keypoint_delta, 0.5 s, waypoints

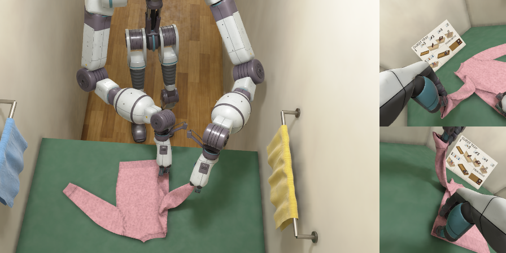R 56 1560 596, 0 100 -1, -1 -1 -100, 29, tips 22 33 153, 30 83 154, 6 84 154. L 178 1390 459, 0 100 0, 25 0 97, 0, tips 20 -42 152, 26 -59 154, 7 -57 153. Base. Camera 2385, 10 88 46, 99 -11 0

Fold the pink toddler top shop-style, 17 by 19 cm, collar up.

R482500498495501504510501496t500500500i500500500m500500500 L500500500501500504499499495t504476492i503516493m500505497
